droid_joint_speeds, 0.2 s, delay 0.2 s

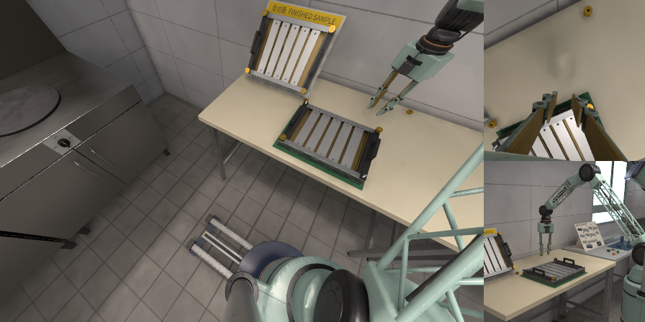R joints 7 38 95 1 48 35, 827 -97 112, -1 1 -100, -68 -73 0, 40. Torso joints 41. Base. Camera 42 236 634, 47 20 -86, 39 -92 0

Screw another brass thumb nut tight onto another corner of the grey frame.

[0.18, 0.25, -0.48, 0.01, 0.22, -0.99, 0.77, 0.000, 0.000, 0.000, 0.00]
